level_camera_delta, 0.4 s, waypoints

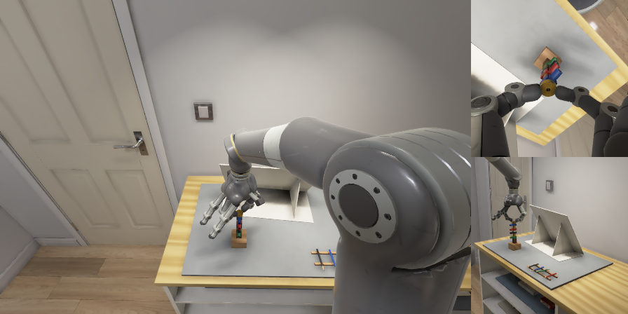R 13 578 452, -1 100 -1, -82 -2 -57, 18, tips 0 -24 158, 30 124 157, 0 18 160, -30 124 158. Base. Camera 1575, 0 59 81, 100 0 0

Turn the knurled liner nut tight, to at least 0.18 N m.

R500500502500589500485t500505498i500494504m500494498r500491507 B500500500
